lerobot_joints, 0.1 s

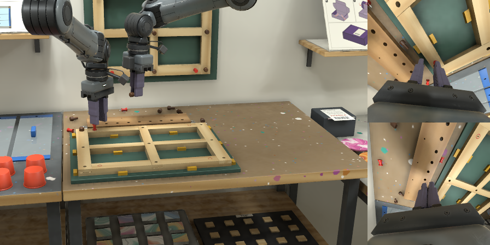R joints 9 20 -47 87 -63 -63 3, 288 -81 118, -3 6 -100, -97 -26 2, 7. L joints -10 6 -39 82 7 -71 63, 259 59 60, -1 1 -100, -50 87 2, 27. Torso joints 787. Base. Camera -1243 595 608, 83 -46 -33, -48 -88 2
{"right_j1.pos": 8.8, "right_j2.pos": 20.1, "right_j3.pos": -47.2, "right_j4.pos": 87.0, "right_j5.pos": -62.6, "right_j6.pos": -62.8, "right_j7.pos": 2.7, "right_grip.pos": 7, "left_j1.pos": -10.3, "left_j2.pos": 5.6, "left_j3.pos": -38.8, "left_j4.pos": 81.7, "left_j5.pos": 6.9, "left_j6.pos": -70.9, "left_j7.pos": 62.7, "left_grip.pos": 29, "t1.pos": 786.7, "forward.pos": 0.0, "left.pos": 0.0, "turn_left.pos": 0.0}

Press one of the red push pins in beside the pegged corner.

{"right_j1.pos": 11.2, "right_j2.pos": 20.4, "right_j3.pos": -51.8, "right_j4.pos": 88.3, "right_j5.pos": -65.0, "right_j6.pos": -61.3, "right_j7.pos": -4.5, "right_grip.pos": 1, "left_j1.pos": -10.6, "left_j2.pos": 5.3, "left_j3.pos": -37.9, "left_j4.pos": 79.9, "left_j5.pos": 6.1, "left_j6.pos": -68.1, "left_j7.pos": 62.5, "left_grip.pos": 28, "t1.pos": 785.4, "forward.pos": 0.0, "left.pos": 0.2, "turn_left.pos": 0.0}
